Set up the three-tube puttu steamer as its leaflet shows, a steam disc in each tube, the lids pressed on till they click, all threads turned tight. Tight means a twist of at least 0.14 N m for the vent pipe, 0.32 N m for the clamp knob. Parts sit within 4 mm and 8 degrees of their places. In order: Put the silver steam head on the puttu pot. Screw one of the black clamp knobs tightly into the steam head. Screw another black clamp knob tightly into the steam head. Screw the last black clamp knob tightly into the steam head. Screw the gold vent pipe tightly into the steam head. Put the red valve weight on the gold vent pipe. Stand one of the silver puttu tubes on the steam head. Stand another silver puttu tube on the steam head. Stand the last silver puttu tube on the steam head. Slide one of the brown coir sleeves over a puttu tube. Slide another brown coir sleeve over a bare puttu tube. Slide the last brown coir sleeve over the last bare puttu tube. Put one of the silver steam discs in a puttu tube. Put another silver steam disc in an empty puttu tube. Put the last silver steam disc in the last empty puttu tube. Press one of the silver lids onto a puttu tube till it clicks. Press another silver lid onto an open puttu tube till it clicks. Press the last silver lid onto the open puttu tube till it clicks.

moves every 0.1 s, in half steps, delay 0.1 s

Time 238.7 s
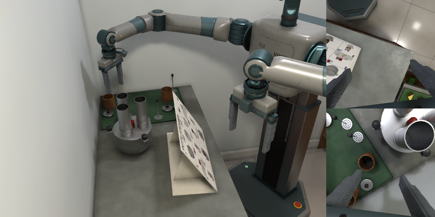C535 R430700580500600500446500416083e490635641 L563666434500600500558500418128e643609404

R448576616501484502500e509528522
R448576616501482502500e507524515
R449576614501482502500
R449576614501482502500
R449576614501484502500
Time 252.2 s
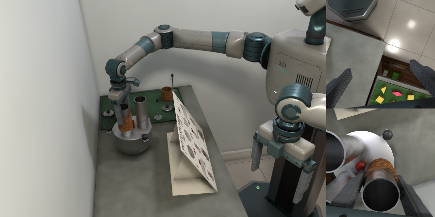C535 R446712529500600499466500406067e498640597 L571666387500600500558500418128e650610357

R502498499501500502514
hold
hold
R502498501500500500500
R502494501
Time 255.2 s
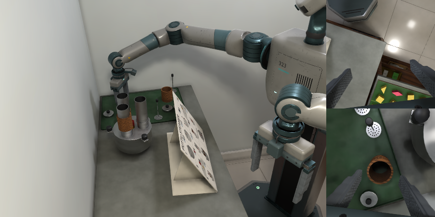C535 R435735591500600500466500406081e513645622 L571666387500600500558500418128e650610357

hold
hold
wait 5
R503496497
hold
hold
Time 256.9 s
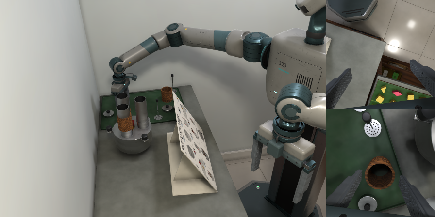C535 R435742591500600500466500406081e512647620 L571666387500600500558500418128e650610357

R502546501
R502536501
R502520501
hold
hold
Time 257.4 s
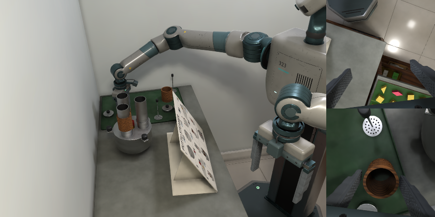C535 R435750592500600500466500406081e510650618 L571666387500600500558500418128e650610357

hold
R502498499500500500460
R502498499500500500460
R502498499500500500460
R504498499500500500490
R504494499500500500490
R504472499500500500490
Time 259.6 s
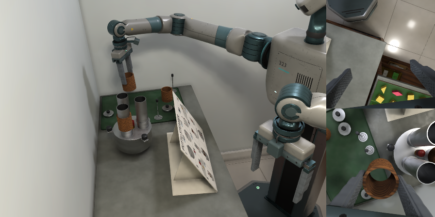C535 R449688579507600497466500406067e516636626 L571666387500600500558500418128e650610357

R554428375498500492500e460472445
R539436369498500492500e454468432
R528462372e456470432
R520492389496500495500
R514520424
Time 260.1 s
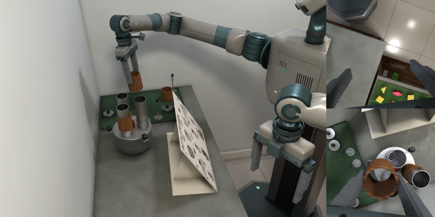C535 R459675555511599496466500406067e509631617 L571666387500600500558500418128e650610357

R508532458
R505528484
hold
R504504499
hold
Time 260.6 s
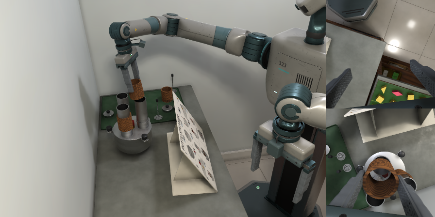C535 R460680546513599495466500406067e506631612 L571666388500600500558500418128e650610357

hold
hold
R506498498
R508502498
R511504496
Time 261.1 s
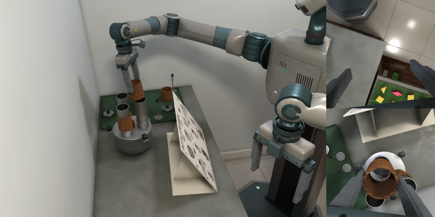C535 R461680545513599495466500406067e506631612 L571666387500600500558500418128e650610357

R513508496
R513508494
R511508495
R510506497
R510504497
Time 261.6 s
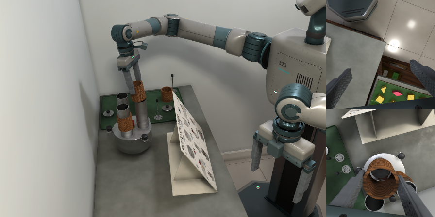C535 R462682544513599495466500406067e507632613 L571666387500600500558500418128e650610357

R511500496
R513500496
R511502496
R510504497501500504500
R508504498505500509500
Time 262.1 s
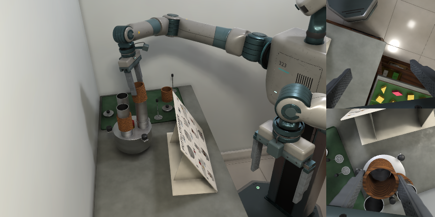C535 R464683544512599495466500406067e507632613 L571666387500600500558500418128e650610357

R508504498507500515500
R508502498505500517500
R508504498505500515500
R508504498504500513500
R506504500
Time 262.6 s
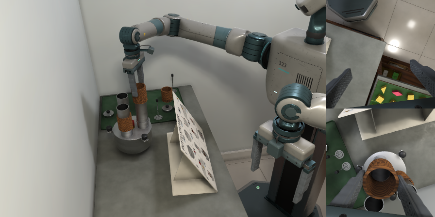C535 R465684543503600499466500406067e508632615 L571666387500600500558500418128e650610357

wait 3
R502498499
hold
R502502499501500502500
R504524499
R504552499
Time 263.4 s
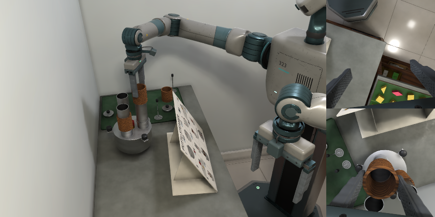C535 R465685543501600500466500406067e508633615 L571666387500600500558500418128e650610357

R504588501
R502612501
R502614501
R502602499e499522498
R504576499
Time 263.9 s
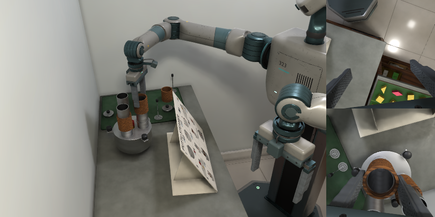C535 R465701543500600500466500406067e509637617 L571666387500600500558500418128e650610357

R504550499
R504526499
hold
hold
hold
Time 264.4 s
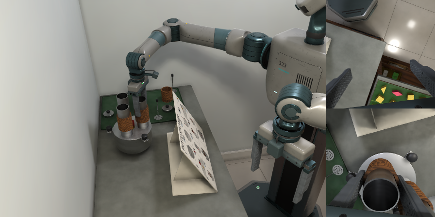C535 R465712543500600500466500406067e509640617 L571666387500600500558500418128e650610357

hold
hold
R502500499500500500513
hold
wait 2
R502484501
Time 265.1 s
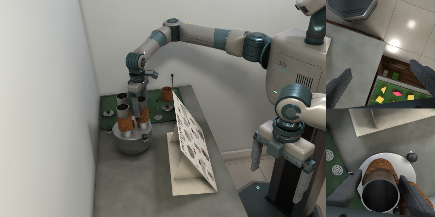C535 R465713543500600500466500406080e509640617 L571666387500600500558500418128e650610357

R502460501
R502426501
R504394499
R507378510
R513376529500502500500
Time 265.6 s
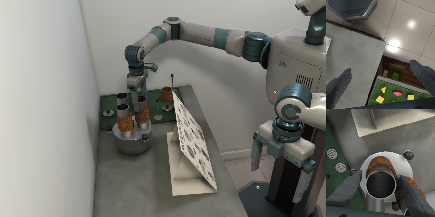C535 R465701543500600499466499406080e509638617 L571666387500600500558500418128e650610357

R521402562500506500500
R531444595502508499500
R537488620502508499500
R540522630502508499500
R541540632500508500503
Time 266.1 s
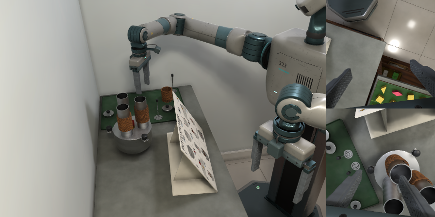C535 R469688558500600500462500407080e516636626 L571666387500600500558500418128e650610357

R542548629500508500500
R542548629500510500500
R542550629502510499500
R542550629502510499500e597524564
R542550629502508499500e598524560
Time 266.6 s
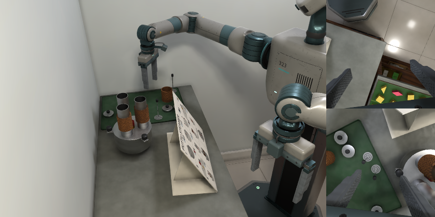C535 R477698584500600500456500410083e534641643 L571666387500600500558500418128e650610357

R542550629500508500500e601526557
R542550629500508500500e596524548
R541552627500510500500
R543552627500510500500
R541556626500508500500
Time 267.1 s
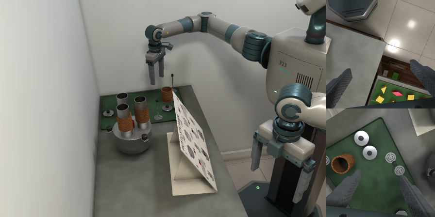C535 R484708609500600499451499413083e554645655 L571666388500600500558500418128e649610357

R540560624502508499500
R539570620502508499500e576512523
R537580612502510501500e566514517
R532590599e554518513
R527598580501508502500e533518506
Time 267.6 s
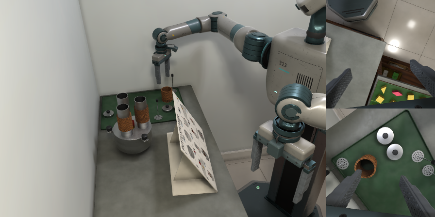C535 R492722633500600500446500416083e571648660 L571666387500600500558500418128e649610357

R520594557500508500500
R512580534
R507554517
R504528507
hold
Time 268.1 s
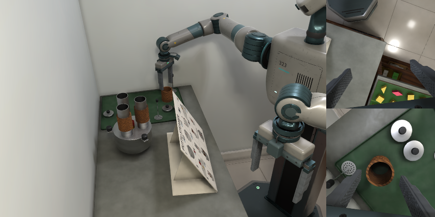C535 R494738642501600499443500418083e575650661 L570666387500600500558500418128e649610357

hold
hold
hold
R504516499
R506534498e493506498
R506550498e491512497
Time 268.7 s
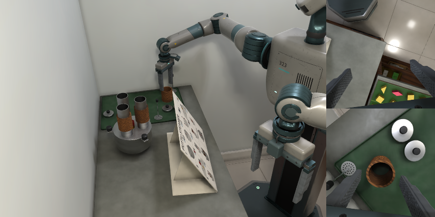C535 R494739643500600499443500418083e575650661 L571666387500600500558500418128e649610357

R504552499e486512496
R504546499e486508496
R504536499501500502500e489504497
R504522499e493504498
Re498506499
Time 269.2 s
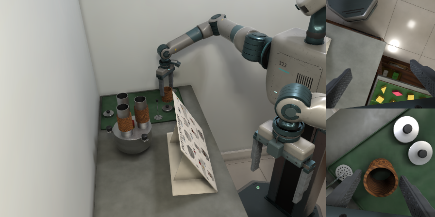C535 R495749642500600500443500418083e573652660 L571666387500600500558500418128e649610357

hold
R502498499
hold
R502498499500500500460
R502496499500500500460
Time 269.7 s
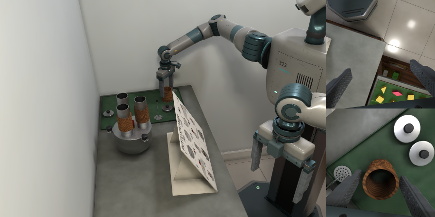C535 R495751642500600500443500418083e573653660 L571666387500600500558500418128e649610357

R502496499500500500460
R502496499500500500490
R502494499500500500490
R502474499500500500490
R501448496
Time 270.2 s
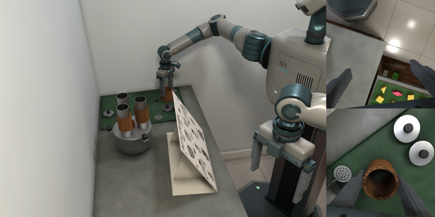C535 R495750642500600500443500418067e573653660 L571666387500600500558500418128e649610357

R493412483e505486503
R484386467499500498500e489482499
R471376446499500496500e471484494
R460378431498500494500e446482487
R449388415496500495500e427484481
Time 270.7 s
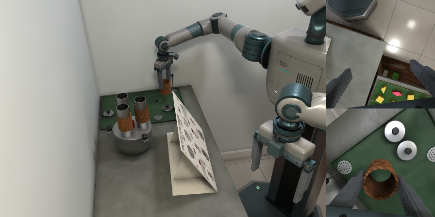C535 R492733637501600499443500418067e573650660 L571666387500600500558500418128e649610357

R441398405496500495500e410484473
R437406398
R436412394497500497500
R435416390497500497500
R432418389497500497500
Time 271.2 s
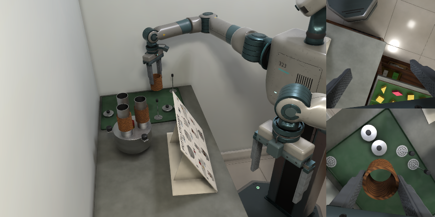C535 R480714618504600497442500418067e557647656 L570666387500600500558500418128e649610357

R432420389497500497500
R432420389497500497500
R432420389497500497500
R434420388497500497500
R434420388497500497500e396466413
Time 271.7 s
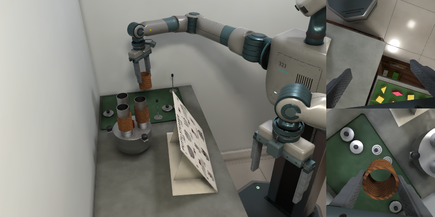C535 R466698597506600495442500418067e536642645 L571666387500600500558500418128e649610357

R432420389e403458409
R432420389497500497500e403454402
R432420389
R432420389497500497500
R434428388
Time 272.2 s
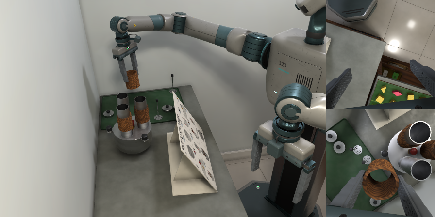C535 R452683575509599493442500418067e517635627 L571666387500600500558500418128e650610357

R435450392
R442478401499500498500
R459508429
R478526461
R493526485498500501500
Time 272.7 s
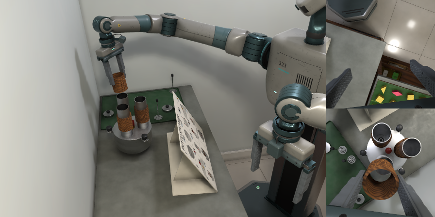C535 R440677556512599493442501418067e503628606 L570666387500600500558500418128e650610357

hold
hold
hold
hold
hold
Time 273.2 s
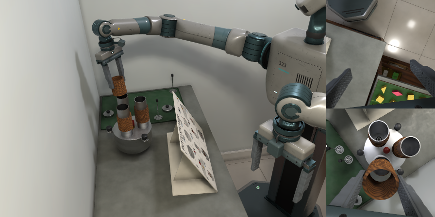C535 R439680555511599492442500418067e503630605 L571666388500600500558500418128e650610357

hold
R506498498
R508502498
R511504495
R512506492
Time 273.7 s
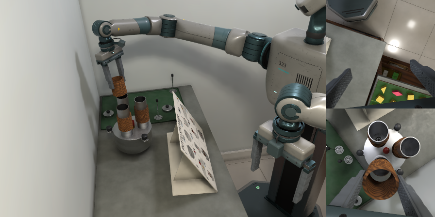C535 R439680555511599492443500418067e503630605 L571666387500600500558500418128e650610357

R512508492
R511506495
R509506495
R509502495
R511500495
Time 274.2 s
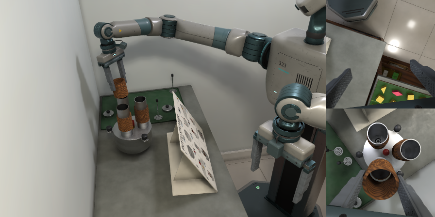C535 R441682554511599492443500418067e503631606 L571666387500600500558500418128e650610357

R511500495
R509502495501500502500
R508504498504500505500
R508504498507500510500
R509504495508500512500
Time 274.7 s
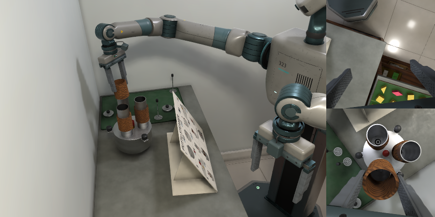C535 R442683553510599493442500418067e503631607 L571666387500600500558500418128e650610357

R509502495509500514500
R507504496508500512500
R506504498508500512500
R506504498
R504502499504500505500
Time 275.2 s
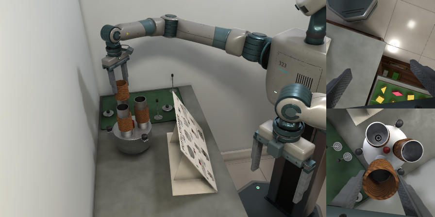C535 R443685553501600499442500418067e505631609 L571666387500600500558500418128e650610357

hold
hold
hold
R504524501
R504554501e501510502
R502590501
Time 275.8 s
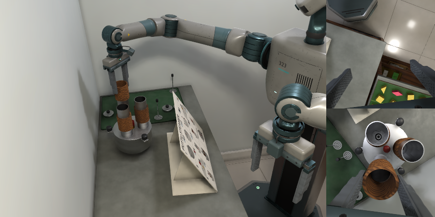C535 R443686552500600500443500418067e505632610 L571666387500600500558500418128e650610357

R502610499
R502612499
R504602499
R502576501
R504552501
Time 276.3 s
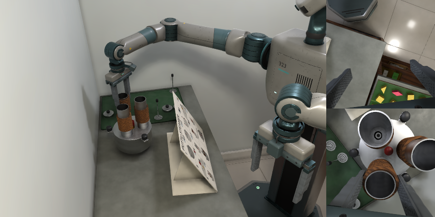C535 R443706552500600500443500418067e505637611 L571666387500600500558500418128e650610357

R504528499
hold
hold
hold
hold
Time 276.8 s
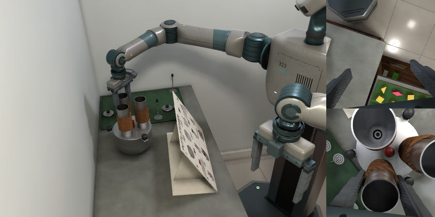C535 R443713552500600500442500418067e505639611 L571666387500600500558500418128e650610357

hold
R502498501500500500513
hold
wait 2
R504494499
R504472499
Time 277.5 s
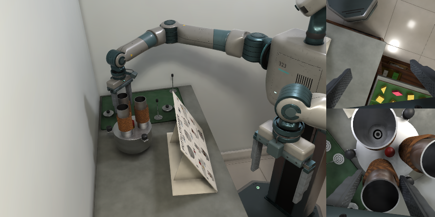C535 R443713553500600500442500418080e505639611 L571666387500600500558500418128e650610357

R504446499
R502408499
R505382503
R514374519
R527386540e518468526
